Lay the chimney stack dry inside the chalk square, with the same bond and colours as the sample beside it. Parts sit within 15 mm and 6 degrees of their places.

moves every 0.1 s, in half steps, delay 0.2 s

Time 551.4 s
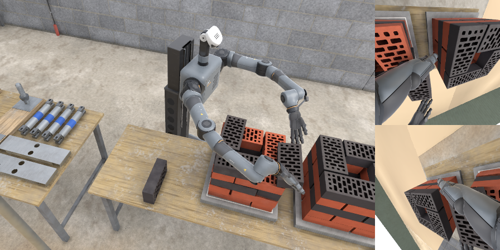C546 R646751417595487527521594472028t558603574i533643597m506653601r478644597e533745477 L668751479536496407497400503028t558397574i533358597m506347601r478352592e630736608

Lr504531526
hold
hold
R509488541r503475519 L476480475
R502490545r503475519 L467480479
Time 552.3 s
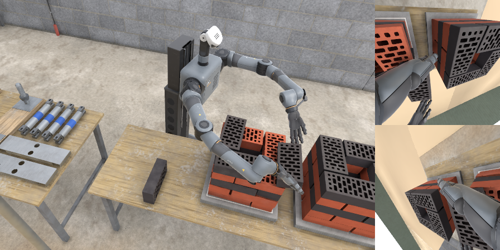C546 R642751418595486526522593470028t558603574i533643597m506653601r478641600e525746475 L665751481537495407495400504028t558397574i533358597m506347601r478357598e632735611

R465506553533496499500 L427492484474496510500
R469510552533494499500 L429496483r503522515
R478514548e467496499 L438498481474498512500r502520512
R487518544531492501500r502483511e480500502 L446502477r502517510
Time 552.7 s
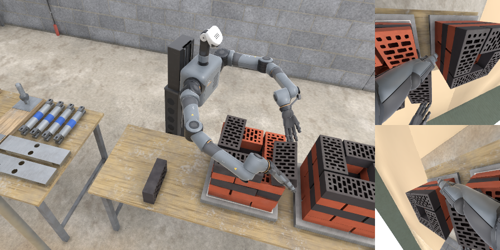C546 R633751420596485524523592468028t558603574i533643597m506653601r479636605e512745474 L657752485537495407493400503028t558397574i533358597m506347601r479366607e633733614

R493522534529494502500r502487509e492504500 L456508479478498513500r502511507
R493524524527494502500r502488508e502508498 L466510485480498513500r501508506
R490514508521496501500r502489508 L476506495484498510500r501507506
R487498495514500499500r502489509 L490498510487498507500r502511509
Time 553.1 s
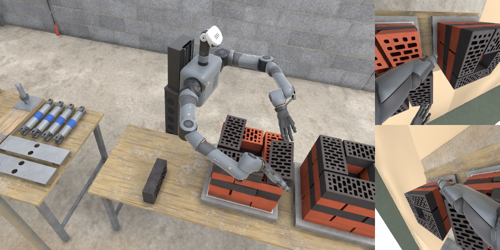C546 R629757420596487525521593469028t558603574i533643597m506653601r479637604e508745474 L652757485536496407493400502028t558397574i533358597m506347601r479363604e634734615

R489486488508500500500r501493506 L496486519491498506500r501509507
R490470484502500502500 L503470522495498503500r501505503
R496448491r500505497 L506448519
R501430504502502502500r499511491 L505432515r499488490e501468512
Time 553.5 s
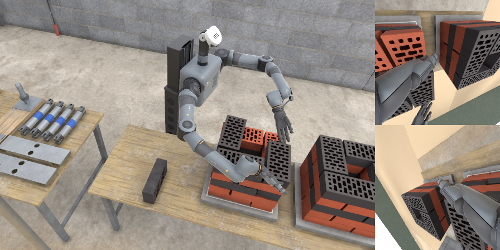C546 R626754417596487525521593470028t558603574i533643597m506653601r480628612e509745474 L651754488536495407494400503028t558397574i533358597m506347601r480372612e635733618

R503428524501502506500r499512490 L510428524500502502500r499487488
R506436544502504510500r499509492 L515436540502504500500r499488489
R511458567505506513500r499507493 L521456559502506500500r499493493
R515476585505508515500 L528476572503510497500
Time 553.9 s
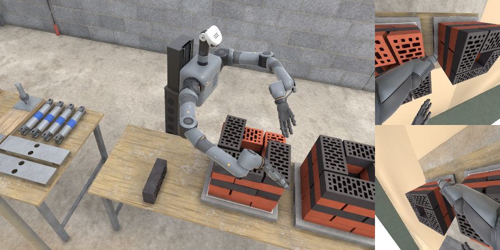C546 R627740422597490523516594471028t558603574i533643597m506653601r479640602e508737474 L654740494535495406495400503028t558397574i533358597m506347601r479360601e636727624

R516490597506508517500 L533490583503512497500
R516496601506508519500 L534496587504512499500r500499499
R517500603509508521500 L534500589505512497500
R517502603511508520500r500500499 L534500589505512497500
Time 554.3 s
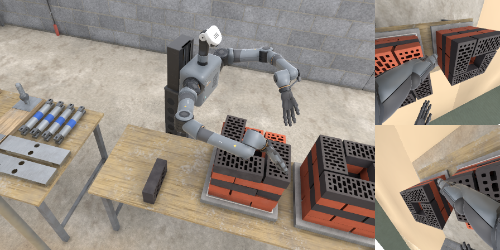C546 R631737442599502517502597475028t558603574i533643597m506653601r478644598e504728476 L661737512528498404494400500028t558397574i533358597m506347601r478356597e638729641

R517504603511510520500 L535498591505512497500
R517504605511510520500 L535498591505512497500
R518504607512510518500 L534498589505510497500
R517504605512508518500 L532500589505512497500
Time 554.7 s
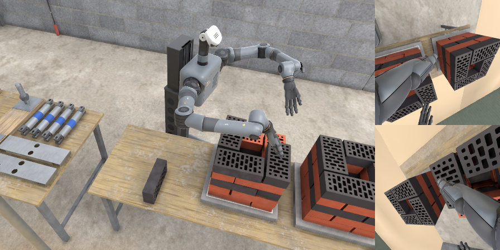C546 R634738461598514511488598482028t558603574i533643597m506653601r478644597e507724476 L667737529520501402492400497028t558397574i533358597m506347601r478356597e636732659

R517504603515508519500 L532500589505512497500
R517506603514510517500e553482507 L532500589505512497500
R515508605514510517500e553480509 L532498587503512495500
R513508606516510517500e556484510 L532498587503512495500
